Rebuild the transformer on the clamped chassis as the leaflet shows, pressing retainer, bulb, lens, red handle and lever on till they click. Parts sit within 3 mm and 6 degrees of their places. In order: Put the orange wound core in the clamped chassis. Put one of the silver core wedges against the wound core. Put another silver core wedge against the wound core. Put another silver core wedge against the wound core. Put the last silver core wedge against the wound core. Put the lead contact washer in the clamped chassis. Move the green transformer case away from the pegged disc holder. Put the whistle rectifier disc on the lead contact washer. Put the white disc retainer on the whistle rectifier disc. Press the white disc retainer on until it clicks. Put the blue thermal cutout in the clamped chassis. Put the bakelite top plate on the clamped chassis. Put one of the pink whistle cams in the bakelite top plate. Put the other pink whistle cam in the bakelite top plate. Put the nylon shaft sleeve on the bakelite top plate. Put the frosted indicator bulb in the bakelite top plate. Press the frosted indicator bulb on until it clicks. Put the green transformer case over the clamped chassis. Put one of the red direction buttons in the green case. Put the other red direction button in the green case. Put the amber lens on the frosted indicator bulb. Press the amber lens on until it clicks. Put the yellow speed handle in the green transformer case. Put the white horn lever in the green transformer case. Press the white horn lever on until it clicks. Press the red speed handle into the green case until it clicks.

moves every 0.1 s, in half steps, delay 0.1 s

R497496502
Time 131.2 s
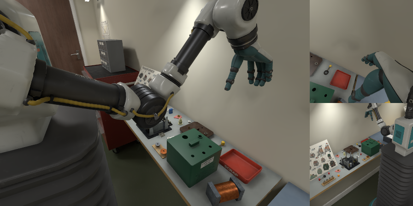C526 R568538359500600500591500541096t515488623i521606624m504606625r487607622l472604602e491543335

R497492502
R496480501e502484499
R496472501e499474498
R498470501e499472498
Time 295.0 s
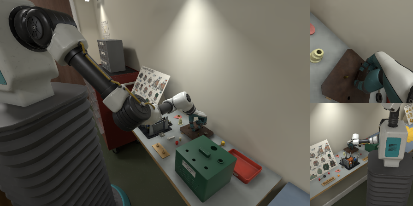C526 R555622416509599486585500552014t515527625i515567625m506543572r490541565l478539558e479556350

Rm500500497r500500497l501501497
Ri507462481m500500497r500500497
Rt504539482m500500497r500500497l500500498
R498492501m500500497r500500497l500500498
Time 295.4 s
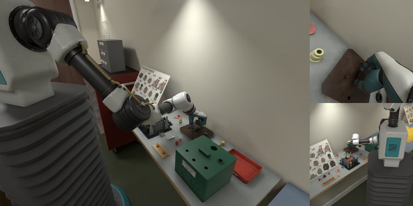C526 R555622416509599486585500552013t516527624i515567625m507543568r490541561l479540555e479556350

R498486501
R498478501m500500497r500501497l500501498
R498474501
R497476502
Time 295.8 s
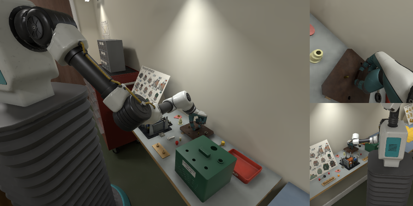C526 R555621416509599486585500552013t515528624i516568625m507544566r490541558l479540553e479555349

R497480502m500501498r499501499l500501499
R498486501
hold
hold
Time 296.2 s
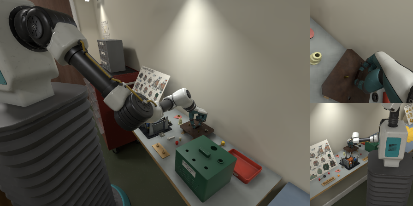C526 R555617416509599486585500552013t515528624i516568625m507544563r490542556l478541551e481554348

R497496500
hold
R493488500
R483476504
R467454509
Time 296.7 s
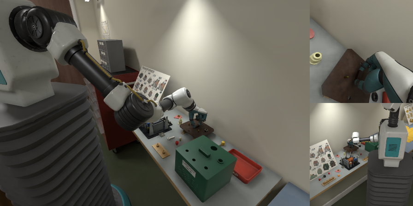C526 R554616416509599486585500552014t515528624i516568625m507545563r490542556l478541551e481553346

R450430513
R436412516
R428404519
R422406521
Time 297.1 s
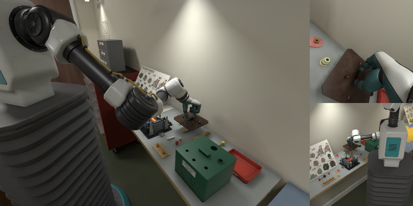C526 R545603419510599486585499552014t515528624i516567625m507545563r490542556l478541551e484547340

R414414524
R406426527498502501500
R399436530
R399454530
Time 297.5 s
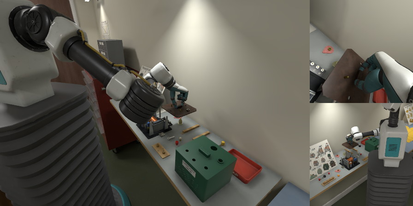C526 R525586424510598486586499551014t515528624i516567625m507545563r490542556l478541551e486543338

R402474531500500500500
R408492529
R408506529
R409514528
